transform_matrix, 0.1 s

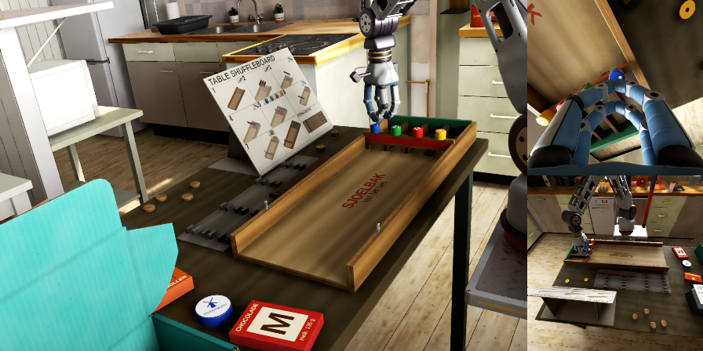R 751 -307 110, -1 0 -100, 86 -51 -1, 0, tips 18 -4 145, 18 5 146, -18 5 146, -18 -4 145. Base. Camera 227 961 543, 55 -74 -39, -82 -55 -12
matrix: 0.515 0.857 -0.006 0.751 0.857 -0.515 0.001 -0.307 -0.002 -0.006 -1.000 0.110; gripper: 0.000; thumb: 0.018 -0.004 0.145; index: 0.018 0.005 0.146; middle: -0.018 0.005 0.146; ring: -0.018 -0.004 0.145
base: 0.000 0.000 0.000

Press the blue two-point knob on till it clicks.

matrix: 0.515 0.857 -0.003 0.755 0.857 -0.515 0.001 -0.307 -0.001 -0.003 -1.000 0.095; thumb: 0.018 0.021 0.127; index: 0.018 -0.033 0.116; middle: -0.018 -0.032 0.117; ring: -0.018 0.032 0.118
